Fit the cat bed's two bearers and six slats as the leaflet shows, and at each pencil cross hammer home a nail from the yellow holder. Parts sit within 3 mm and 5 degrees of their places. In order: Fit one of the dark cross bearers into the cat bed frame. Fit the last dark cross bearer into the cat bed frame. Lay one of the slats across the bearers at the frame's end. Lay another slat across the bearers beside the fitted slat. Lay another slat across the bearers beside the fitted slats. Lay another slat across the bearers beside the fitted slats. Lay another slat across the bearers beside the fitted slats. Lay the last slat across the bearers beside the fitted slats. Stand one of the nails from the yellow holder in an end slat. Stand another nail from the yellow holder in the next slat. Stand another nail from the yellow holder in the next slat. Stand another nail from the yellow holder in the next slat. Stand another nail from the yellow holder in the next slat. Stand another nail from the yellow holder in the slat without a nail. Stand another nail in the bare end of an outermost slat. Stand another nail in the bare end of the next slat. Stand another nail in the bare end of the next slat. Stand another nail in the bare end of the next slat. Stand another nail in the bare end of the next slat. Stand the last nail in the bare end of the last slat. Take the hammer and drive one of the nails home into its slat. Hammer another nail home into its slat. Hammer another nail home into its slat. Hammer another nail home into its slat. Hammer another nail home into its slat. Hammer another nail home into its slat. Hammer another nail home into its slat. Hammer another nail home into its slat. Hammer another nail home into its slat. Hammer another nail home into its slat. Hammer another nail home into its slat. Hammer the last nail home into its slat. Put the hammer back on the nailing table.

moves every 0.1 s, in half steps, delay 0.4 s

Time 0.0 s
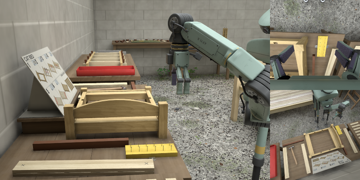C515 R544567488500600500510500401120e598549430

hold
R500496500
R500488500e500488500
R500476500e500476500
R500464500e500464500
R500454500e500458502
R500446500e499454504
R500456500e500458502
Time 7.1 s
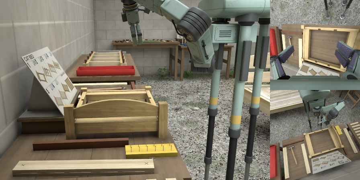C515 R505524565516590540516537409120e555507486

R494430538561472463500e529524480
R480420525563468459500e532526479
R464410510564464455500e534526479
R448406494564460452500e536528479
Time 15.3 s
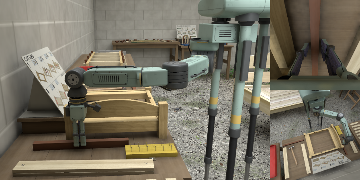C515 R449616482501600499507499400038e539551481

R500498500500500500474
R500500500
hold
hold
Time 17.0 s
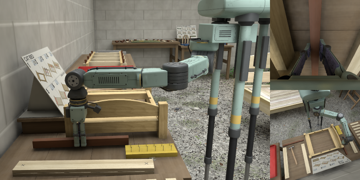C515 R449615482500600499507499400023e540552481

R538398504e532446491
R540396502e532448493
R540400506e527452496
R541408521e531454497
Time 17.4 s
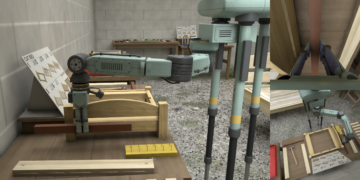C515 R453599483500600499507499400023e543545479

R544420541e533460497
R544446570e527468498
R540476589e521484497
R537496601e508492499
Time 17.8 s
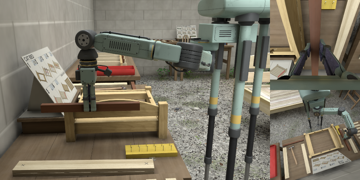C515 R461578484500600499507499400023e550534478

R536500605e504494501
R536500607e497492504
R534500607e493490505
R534504607e487490508
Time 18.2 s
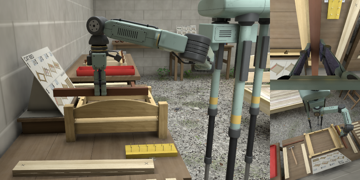C515 R470569499500600498507498400023e555527477

R534510605e482492509
R532528602e476498510
R528548594e472508508
R519566572e471520505
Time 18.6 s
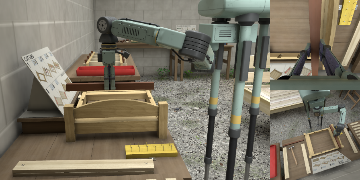C515 R477569520500600498507498400023e555525478

R512576554e473530502
R505562533e482526501
R503544521e488520500
R501520508e496508499
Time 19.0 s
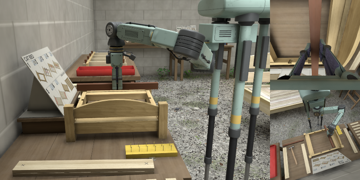C515 R483576540500600499507499400023e551524480

hold
hold
hold
R494508501492500499500
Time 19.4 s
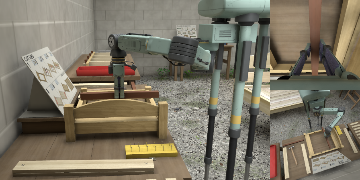C515 R484588546500600499507499400023e546529481

R488518502484500497500
R483526503477500494500
R484528501475500494500
R490526500
R494522499494500499500
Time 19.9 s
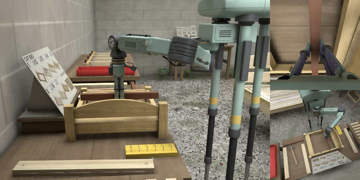C515 R484589546501600498507498400023e545529481

R498518500
R496514499
R496510501500500502500
R494506501499500504500
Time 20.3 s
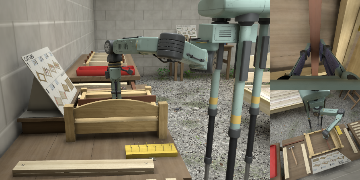C515 R481594546504598483506483402023e536527487

R498506502499500504500
R499506504499500504500
R501504506
R501502508
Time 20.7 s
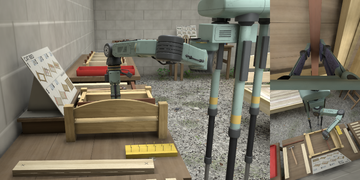C515 R480598546504598483507482402023e535529487

R501500506
hold
hold
R500502502508500501500
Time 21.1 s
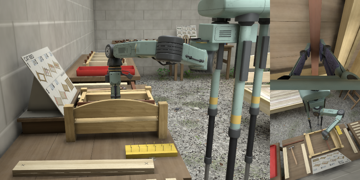C515 R480599547502598482507482402023e535529487

R500506498514500502500e521510483
R501510496518500501500
R501510496520500501500
R501512496518500501500
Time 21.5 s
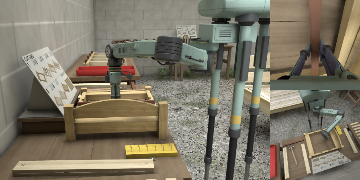C515 R480599547502598482507482402023e534529488

R500514498514500502500
R500518498
R500522498502500500500
R500522498
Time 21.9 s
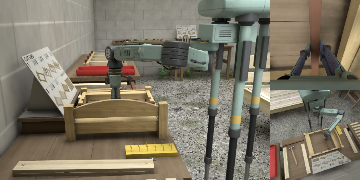C515 R480601546500600495507495400023e539533483

R500520500
R500512500
hold
hold
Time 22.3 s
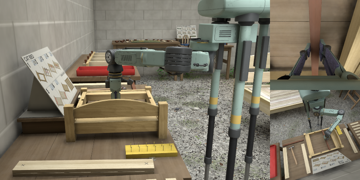C515 R480605546500600499507499400023e542537481

hold
R500500500500500500516
hold
hold
hold
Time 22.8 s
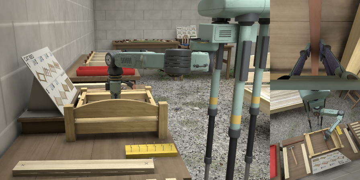C515 R480607546500600499507499400023e542539481

hold
hold
hold
hold
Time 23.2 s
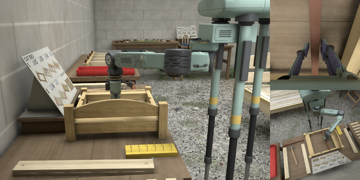C515 R480607546500600499507499400040e542539481

R500482500
R500464500
R502446502500502500500e503468505
R502440511500506500500e499466508
R505438535500514500500e485466516
R508444562500524500500e468476525
R512462589500534498500e447480540
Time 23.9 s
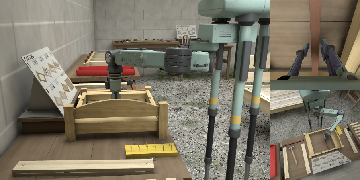C515 R480604546500600499507499400040e542538481

R516486606500536498500e436490548
R518500614500536500500e431496554
R518502614500534500500e429498562
R518500614500536500500e428500570
